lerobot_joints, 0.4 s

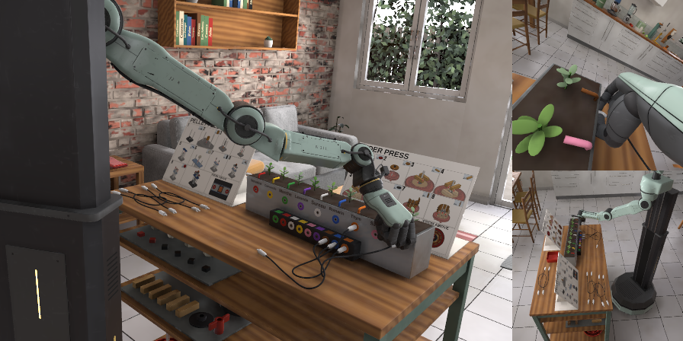R joints 64 51 29 -37 -64 85, 316 -726 936, 9 -11 -99, -71 -71 1, 0, tips 17 42 128, 25 66 131, 8 54 76, -13 52 67. Torso joints 767. Base. Camera -909 -567 1468, 94 18 -28, 20 -98 5
{"j1.pos": 64.3, "j2.pos": 50.8, "j3.pos": 29.4, "j4.pos": -36.7, "j5.pos": -64.1, "j6.pos": 85.2, "grip.pos": 0, "thumb_x.pos": 17.0, "thumb_y.pos": 42.4, "thumb_z.pos": 127.7, "index_x.pos": 24.9, "index_y.pos": 66.2, "index_z.pos": 131.3, "middle_x.pos": 8.2, "middle_y.pos": 54.3, "middle_z.pos": 75.7, "ring_x.pos": -13.4, "ring_y.pos": 51.5, "ring_z.pos": 67.4, "t1.pos": 766.7, "forward.pos": 0.0, "left.pos": 0.0, "turn_left.pos": 0.0}

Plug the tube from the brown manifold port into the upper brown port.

{"j1.pos": 64.2, "j2.pos": 54.4, "j3.pos": 21.4, "j4.pos": -38.2, "j5.pos": -60.6, "j6.pos": 88.2, "grip.pos": 1, "thumb_x.pos": 23.5, "thumb_y.pos": 60.6, "thumb_z.pos": 118.2, "index_x.pos": 28.6, "index_y.pos": 48.6, "index_z.pos": 119.8, "middle_x.pos": 8.2, "middle_y.pos": 53.8, "middle_z.pos": 75.2, "ring_x.pos": -13.4, "ring_y.pos": 52.0, "ring_z.pos": 67.0, "t1.pos": 766.7, "forward.pos": 0.0, "left.pos": 0.0, "turn_left.pos": 0.0}
